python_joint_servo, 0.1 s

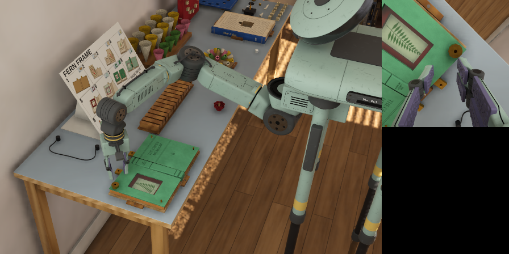R joints 6 108 -93 85 108 -89 128, 679 344 75, 0 0 -100, 77 64 0, 38. Torso joints 604. Base. Camera 32 1347 1220, 28 -72 -63, -93 -38 1
arm.servo_j([0.106, 1.892, -1.616, 1.475, 1.890, -1.561, 2.232])
arm.gripper.move(0.038)
torso.move(0.604)
base.move(0.000, 0.000, 0.000)

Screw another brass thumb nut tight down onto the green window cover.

arm.servo_j([0.279, 1.886, -1.565, 1.593, 1.882, -1.570, 1.937])
